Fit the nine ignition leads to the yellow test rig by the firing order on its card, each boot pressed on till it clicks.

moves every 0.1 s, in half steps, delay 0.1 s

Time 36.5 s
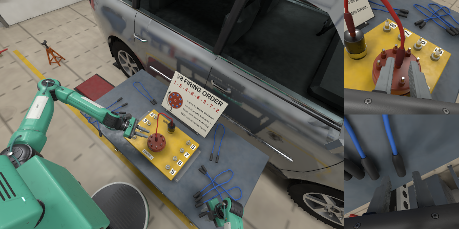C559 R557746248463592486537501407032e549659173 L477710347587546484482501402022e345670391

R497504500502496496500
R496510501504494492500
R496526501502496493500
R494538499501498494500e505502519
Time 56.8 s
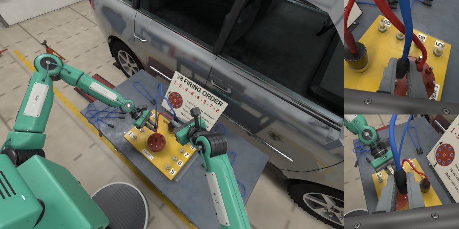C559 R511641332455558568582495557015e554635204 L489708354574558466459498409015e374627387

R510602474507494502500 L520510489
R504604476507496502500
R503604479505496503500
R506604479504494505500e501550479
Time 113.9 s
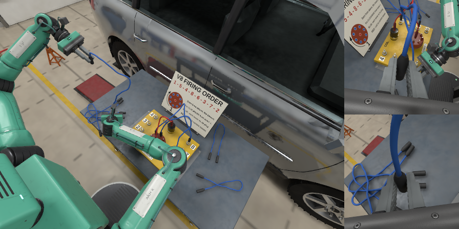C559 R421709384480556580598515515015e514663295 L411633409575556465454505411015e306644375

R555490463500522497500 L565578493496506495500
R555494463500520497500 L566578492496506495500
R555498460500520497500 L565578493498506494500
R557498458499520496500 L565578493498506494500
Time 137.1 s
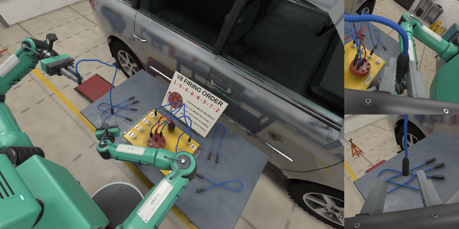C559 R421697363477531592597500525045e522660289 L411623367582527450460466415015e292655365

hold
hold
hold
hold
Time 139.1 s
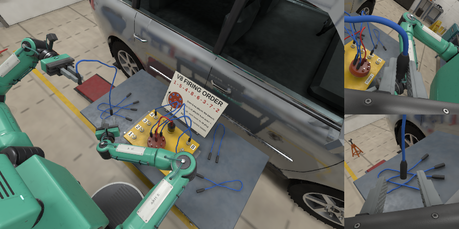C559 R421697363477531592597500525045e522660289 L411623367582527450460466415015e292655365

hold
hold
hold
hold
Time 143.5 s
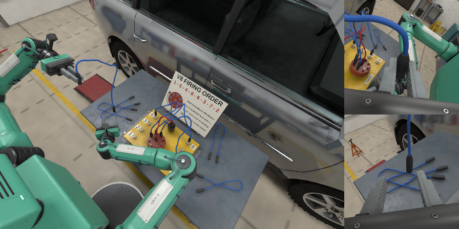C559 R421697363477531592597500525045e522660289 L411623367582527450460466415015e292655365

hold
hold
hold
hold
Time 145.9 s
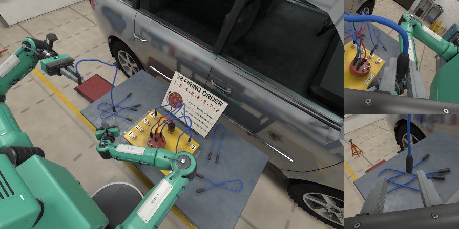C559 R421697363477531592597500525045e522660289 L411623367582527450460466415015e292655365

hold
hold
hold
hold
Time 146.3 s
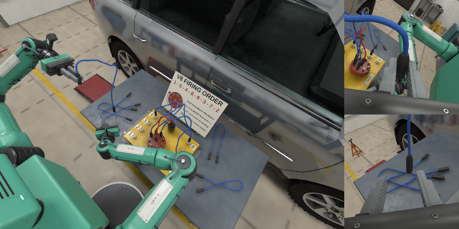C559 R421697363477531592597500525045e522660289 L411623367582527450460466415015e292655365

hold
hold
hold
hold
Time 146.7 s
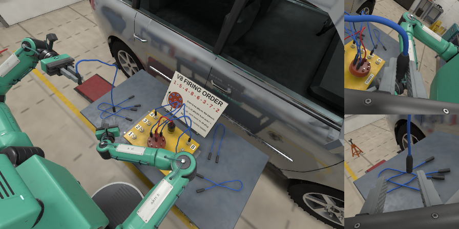C559 R421697363477531592597500525045e522660289 L411623367582527450460466415015e292655365

hold
hold
hold
hold
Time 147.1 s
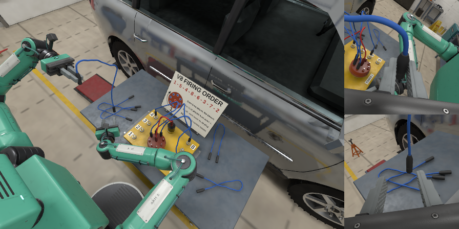C559 R421697363477531592597500525045e522660289 L411623367582527450460466415015e292655365

hold
hold
hold
hold
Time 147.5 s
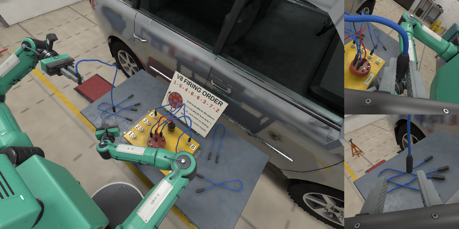C559 R421697363477531592597500525045e522660289 L411623367582527450460466415015e292655365

hold
hold
hold
hold
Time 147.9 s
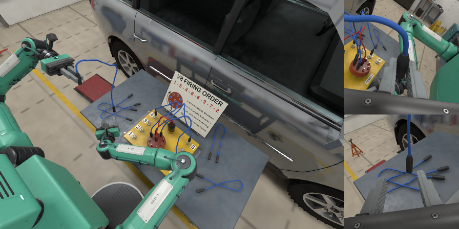C559 R421697363477531592597500525045e522660289 L411623367582527450460466415015e292655365

hold
hold
hold
hold
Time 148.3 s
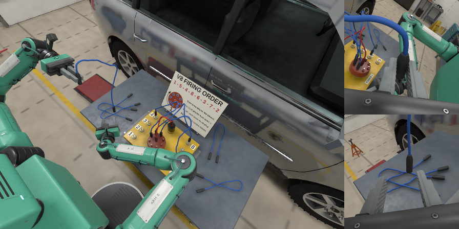C559 R421697363477531592597500525045e522660289 L411623367582527450460466415015e292655365

hold
hold
hold
hold
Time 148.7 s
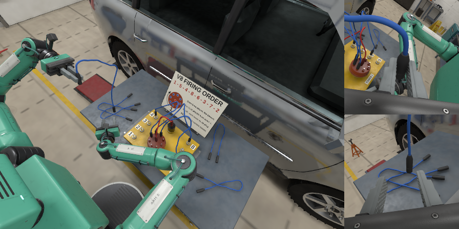C559 R421697363477531592597500525045e522660289 L411623367582527450460466415015e292655365

hold
hold
hold
hold
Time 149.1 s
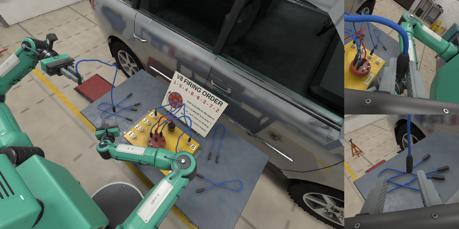C559 R421697363477531592597500525045e522660289 L411623367582527450460466415015e292655365

hold
hold
hold
hold
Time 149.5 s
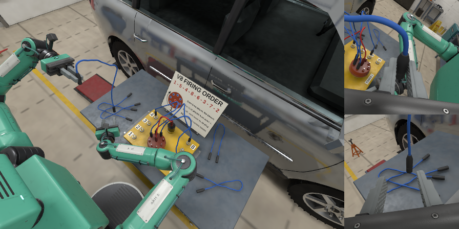C559 R421697363477531592597500525045e522660289 L411623367582527450460466415015e292655365

hold
hold
R503502503494500502500
R503508513487500503500
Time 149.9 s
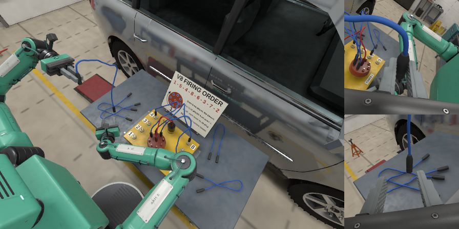C559 R421697363477531592597500525045e522660289 L411623367582527450460466415015e292655365

R505516527478502505500
R504524543469502507500
R502534556461500503500
R497538565459498503500
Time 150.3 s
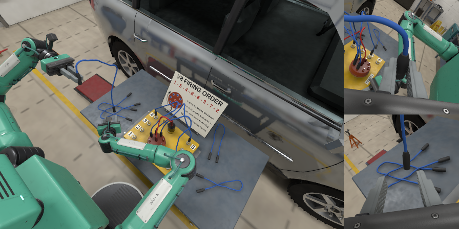C559 R422700368476541588597506523045e520656290 L411623367582528450460466415015e292655365

R490536563468498503500
R485532557481500502500
R486526546492500499500
R488520536497500500500
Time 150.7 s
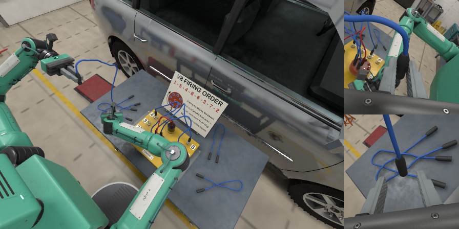C559 R420709383475562574597514521045e511649296 L411623367582527450460466415015e292655365

R489516527
R492512522
R496504511
R498500501500500500460
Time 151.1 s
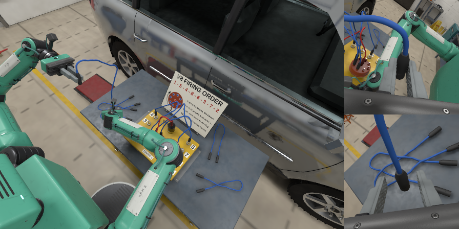C559 R418713390475563573597514521045e506651299 L411623367582528450460466415015e292655365

R499498496500500500460
R500498497502500499463
hold
hold
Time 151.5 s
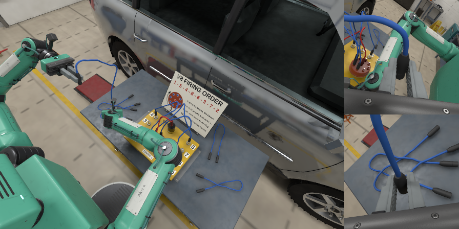C559 R417713391475563573597514521016e505651300 L411623367582527450460466415015e292655365

hold
hold
hold
hold
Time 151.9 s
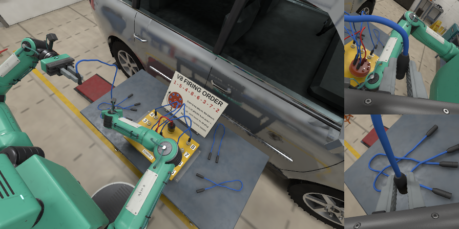C559 R417713391475563573597514521015e505651300 L411623367582527450460466415015e292655365

hold
hold
hold
hold
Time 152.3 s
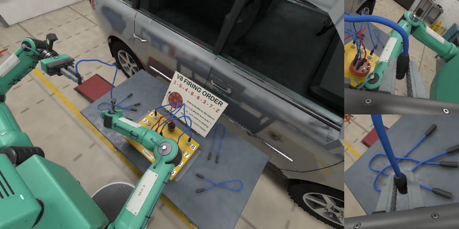C559 R417713391475563573597514521015e505651300 L411623367582527450460466415015e292655365

hold
hold
hold
hold
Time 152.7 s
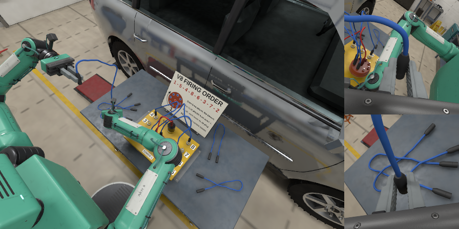C559 R417713391475563573597514521015e505651300 L411623367582527450460466415015e292655365

hold
hold
hold
hold
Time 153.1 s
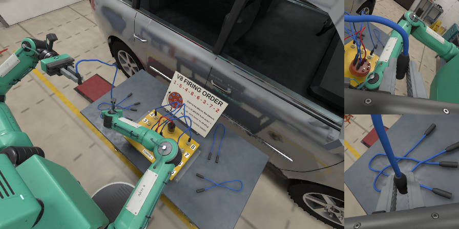C559 R417713391475563573597514521015e505651300 L411623367582527450460466415015e292655365

hold
hold
hold
hold
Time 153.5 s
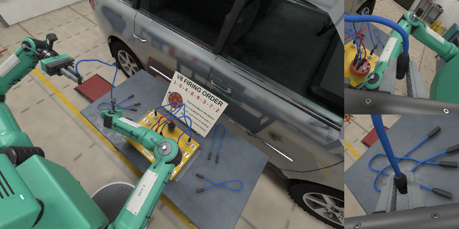C559 R417713391475563573597514521015e505651300 L411623367582527450460466415015e292655365

hold
hold
R504482489 L508500494
R512466480 L520500489
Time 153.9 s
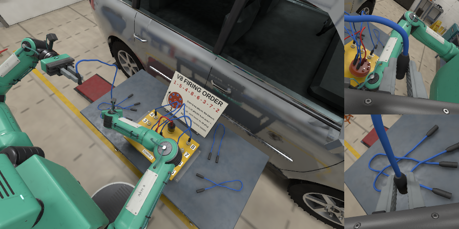C559 R417713391475563573597514521015e505651300 L411623367582527450460466415015e292655365

R531456459 L538502477
R550458438 L553504467
R564464424500502500500 L565506459e529478523
R570474421500504500500 L569506458
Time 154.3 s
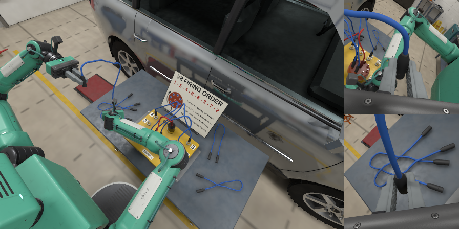C559 R423706384475563574597514521015e513645294 L418624364582527450459466415015e296653368

R571482423500506500500 L569504458
R574486423499508498500 L569506461
R578492425499510498500 L570506463500500500500
R579494427497512500500 L575506462
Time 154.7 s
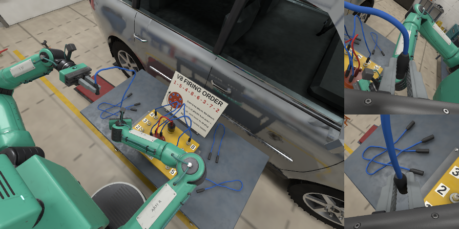C559 R438701368479563574598513517015e528641281 L433625356582528450460466415015e304648374

R584498428497512500500 L577506462e560468531
R588500430496514498500 L577506465e563466529
R589504435497514497500 L577506468e567468528
R590506439499516496500 L578506472e573474528
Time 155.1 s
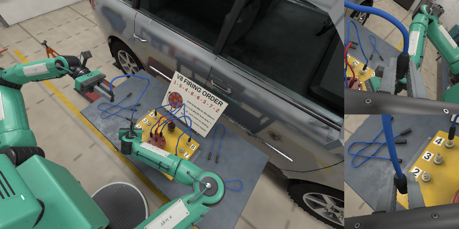C559 R456701353486565575599513508015e540640264 L449627348582528450459466415015e316641380

R596510447503518495500 L571508485e569478524
R601514456506518492500 L562510500e558488520
R604518469510520487500 L550518523e545502517
R603524483510520484500 L541534544e540518517
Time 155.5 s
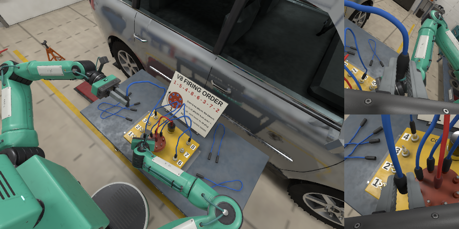C559 R473703343495564577599510497015e550642246 L463629345582528450459466415015e330636385

R590534509509518485500 L536558569503506497500e538542521
R575540531507516489500 L533584584506512498500
R549536540503510495500 L526600585510516497500
R524526535 L516604573513520497500
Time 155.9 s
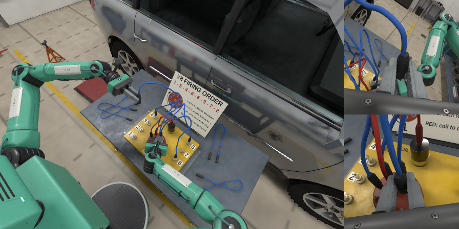C559 R495710343513558580599501483015e553649239 L473641359580528447455468417015e338644389

R507510518 L505602553513522494500
R500500503 L498602538513524494500e535558510
L494604534513524494500e535550508
L495604535513524494500e535546505
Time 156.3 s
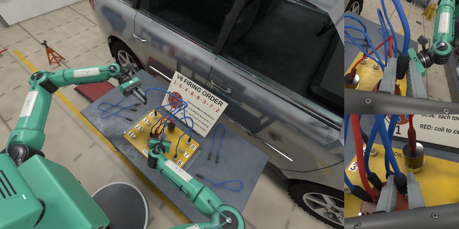C559 R499713348515558580598500482015e553651241 L476664372571531437441477423015e345658392

R499500498 L497606537513524494500
L494602536512526493500
L490606532512526493500
L489606530512526493500
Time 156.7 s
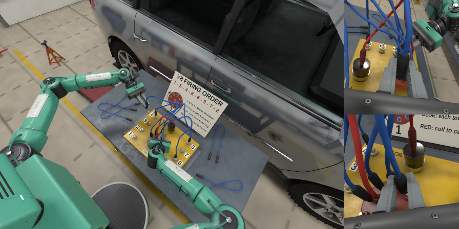C559 R499714348515558580598500482015e553652241 L475683379562533429428486432015e352668392

L488606523512524493500e551540499
L490604516509524492500
L496596501508522494500
L501582489508518494500
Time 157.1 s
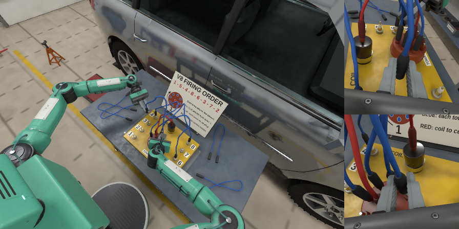C559 R499714348515558580598500482015e553652241 L472706386550535421416495446015e361678392

L505560481
L508536481
L504514486
hold
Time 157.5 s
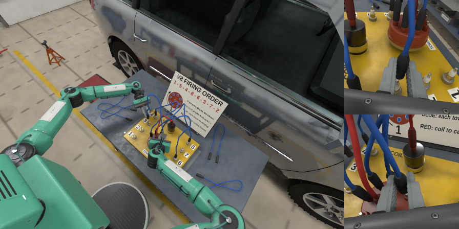C559 R499713348515558580598500482015e553652241 L473723384543537417411500454015e367684390

L499498498
hold
L500498497500502500500
hold
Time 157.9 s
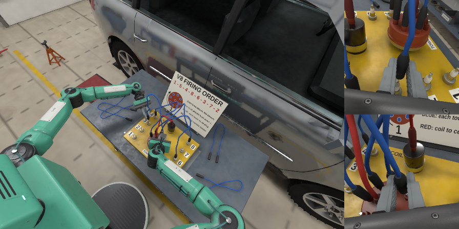C559 R499714348515558580598500482015e553652241 L473723383543537417411500454015e367685390

hold
hold
hold
hold
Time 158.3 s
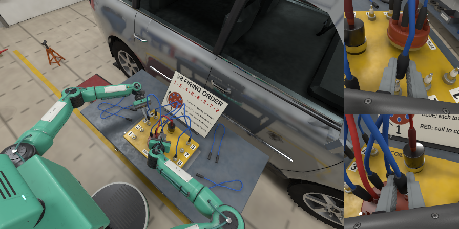C559 R499714348515558580598500482015e553652241 L474723383542537417411500455015e367685390

R499498498
hold
hold
hold
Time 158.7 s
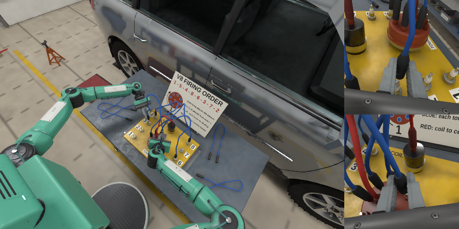C559 R499714348515558580598500482015e553652241 L474723383542537417411500455015e367685390

hold
hold
R502508496 L499506498
R503516495 L499514498
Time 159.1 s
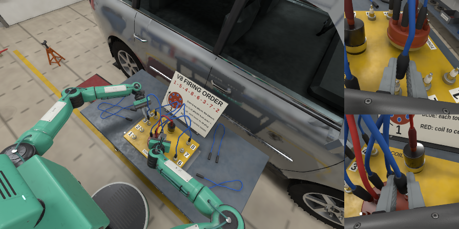C559 R498714348515558580598500482015e553652241 L474723383542537417411500455015e367685390

R502520496502500499500 L499516498
R500516497 L499514498
R497516497 L499514498
R497516497 L499516496
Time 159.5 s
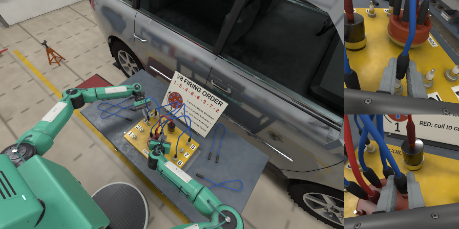C559 R499717348515557581598499482015e553655241 L473727383542537417411500455015e368687389

R499520498 L499520496
R500524497 L499522498
R499528496 L497526500
R500532497 L497528500e513506497
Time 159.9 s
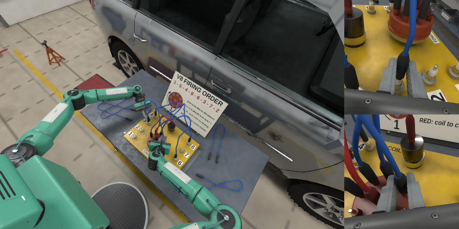C559 R499721348516557581598499482015e553658242 L474730383542536417411501455015e369689389

L499526498
R499524496
hold
hold
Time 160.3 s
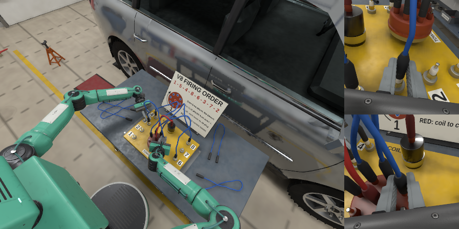C559 R499722348516555582598499482015e553660242 L474731383542535417411501455015e370689388

hold
hold
R500514497 L497512500
R499504496 L497502500
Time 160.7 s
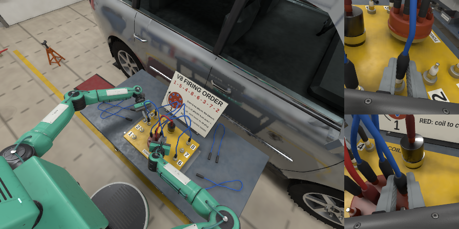C559 R499722348516555582598499482015e553660242 L474731383542535416411501455015e370689388

R499500496 L497498500
R499496496 L497496500
L497494500
hold
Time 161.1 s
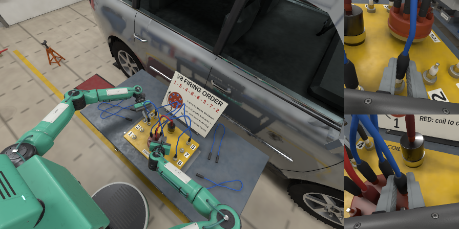C559 R499722348515557581598500482015e553659242 L474731383542536416411500455015e369688389

hold
hold
hold
hold
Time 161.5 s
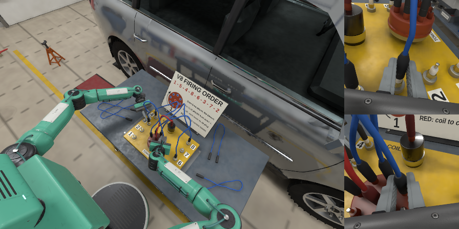C559 R499722348515557581598500482015e553658242 L474731383542537417411500455015e369688389

hold
hold
hold
hold
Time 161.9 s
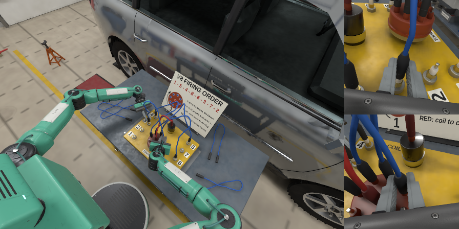C559 R499722348515557581598500482015e553658242 L474731383542537417411500455015e369688389

hold
hold
hold
hold
